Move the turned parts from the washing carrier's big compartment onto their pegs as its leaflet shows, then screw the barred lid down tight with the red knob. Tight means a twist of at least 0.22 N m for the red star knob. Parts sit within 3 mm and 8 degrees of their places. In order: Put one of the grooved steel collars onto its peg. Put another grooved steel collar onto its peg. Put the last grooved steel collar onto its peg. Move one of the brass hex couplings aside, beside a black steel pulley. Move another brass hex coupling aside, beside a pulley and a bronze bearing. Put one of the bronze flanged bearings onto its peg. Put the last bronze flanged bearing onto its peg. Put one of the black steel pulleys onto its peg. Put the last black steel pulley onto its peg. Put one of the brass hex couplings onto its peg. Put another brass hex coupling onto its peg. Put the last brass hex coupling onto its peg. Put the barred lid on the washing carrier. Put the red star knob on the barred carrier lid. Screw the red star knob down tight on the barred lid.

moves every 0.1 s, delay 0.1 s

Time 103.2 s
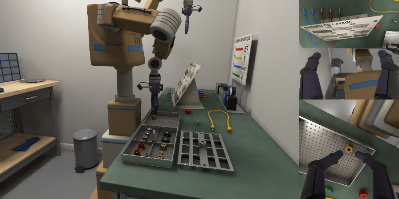C515 R505570475500600500483500599026t500479646i500521646e512475429 L557464567500600500484500401126t500575646i500426647e511398602

R499507500500504500500
R499510500
R499511501
R499510501
R499505501
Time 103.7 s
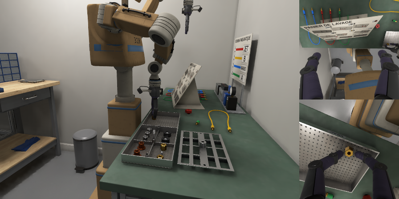C515 R505576475500600500487500599026t500479646i500521646e511479429 L557464567500600500484500401126t500575646i500426647e511398602

hold
hold
Rt500504500i500496500
hold
Rt500504500i500496500
Ri500497499
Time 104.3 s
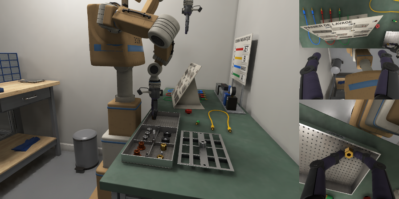C515 R505577475500600500487500599019t500482646i500518646e510480429 L557464567500600500484500401126t500575646i500426647e511398602

Rt500509497i500486495
Rt500517493i500475489
Rt500520491i500472486
Rt500518492i500475488
Rt500516493i500477490
Rt500515494i500479491
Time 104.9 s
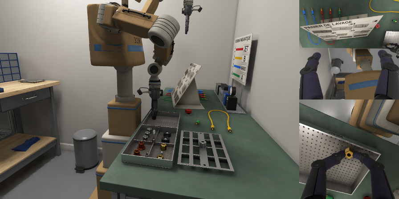C515 R505577475500600500487500599013t500485645i500514645e510480429 L557464567500600500484500401126t500575646i500426647e511398602

Rt500514494i500481492
R499497501t500512495i500483493
R499489501t500511496i500484494
R499478499t500510496i500485494
R500469490
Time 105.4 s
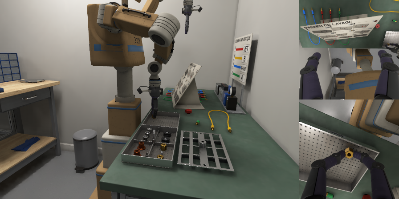C515 R505574475500600500487500599013t500485646i500515646e511479429 L557464567500600500484500401126t500575646i500426647e511399602

R501466480t500509496i500486494
R500472470500495500500i500487495
R501483463500489500500
R502491456500486500500
R502496452499486500500e456490466
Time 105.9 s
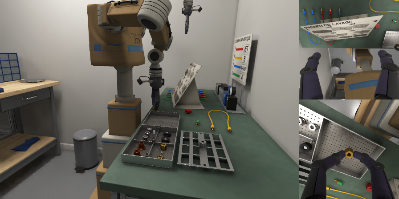C515 R506561460500600501477500597014t500485645i500515646e501467416 L557464567500600500484500401126t500575646i500426647e511398603

R502498451499487500500e456492472
R502498450499487500500e458492478
R502498451499487500500t500510496i500486494
R502498450499487500500
R502498450499487500500
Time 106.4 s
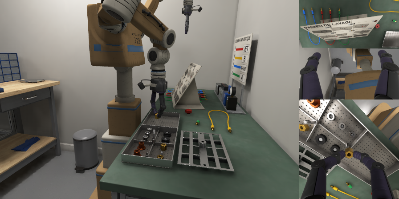C515 R507561436500600500457500590014t500485645i500515646e477463401 L557464566500600500484500401126t500575646i500426647e511399602

R502498451499488500500
R502499450499488500500
R502499451499487500500
R502500455499485499500
R502503460499485499500
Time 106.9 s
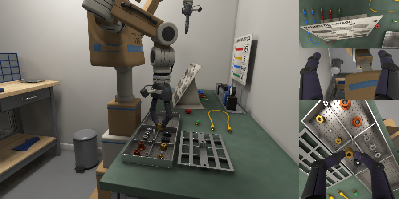C515 R509561405500600501435499576013t500485645i500515646e464463398 L557464566500600500484500401126t500575646i500426647e511399603

R501512465499490500500
R501520471499496500500
R501522482
R500519494
R499510501
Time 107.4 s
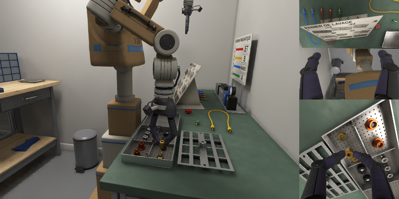C515 R510570390500600501426499568013t500485645i500515646e467466398 L558464566500600500484500401126t500575646i500426647e511399603

hold
hold
R499498502
R499499502
R499503502
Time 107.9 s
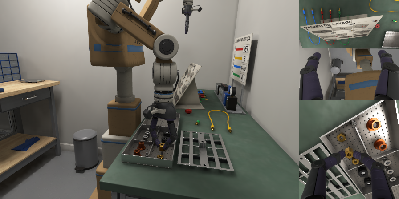C515 R510572390500600500427500568013t500485645i500515646e468467399 L557464567500600500484500401126t500575646i500426647e511399603

R499507501
R499509501
R499508501t500507497i500489496
R499504502t500502499i500496499
Rt500499500i500501500
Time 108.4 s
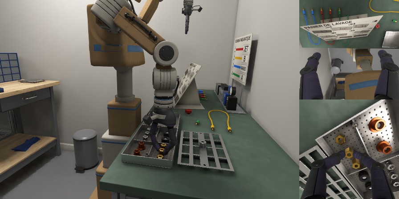C515 R510577390500600500426500568014t500484645i500515646e470469399 L557464566500600500484500401126t500575646i500426647e511399603

Rt500497500i500503500
R499498501t500497500i500504500
hold
Rt500498500
Ri500502500
R499496501
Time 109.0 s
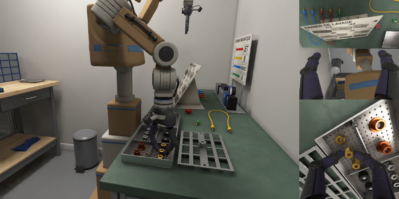C515 R510577390500600500427500568023t500480646i500519646e470469399 L557464567500600500484500401126t500575646i500426647e511399603

R499487501t500499500
R502478502500499500500t500495500i500505500
R512477505500495500500
R523480508500491500500
R533487511500486500500
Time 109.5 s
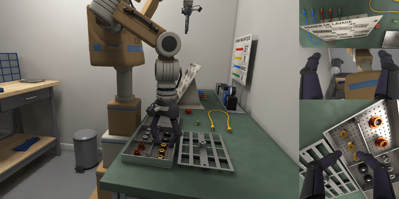C515 R513569391501600500423500564033t500475646i500524646e469466399 L557464567500600500484500401126t500575646i500426647e511399603

R540494514500483500500
R542498514500482500500
R543498514499481500500
R542498514499481500500
R537498513499483500500
